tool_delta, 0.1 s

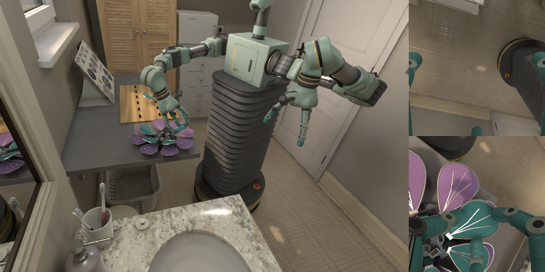R -64 538 826, 48 88 -5, 35 -25 -90, 42, tips 0 -28 146, 27 14 146, -26 14 146. L 321 369 607, 0 100 0, -89 0 46, 142, tips 0 82 147, 71 -41 147, -71 -41 147. Base. Camera 645, 5 58 81, 100 -9 0

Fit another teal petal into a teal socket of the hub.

R494498508500500501485t500509497i486493495m514492494 L500500500 B500500500
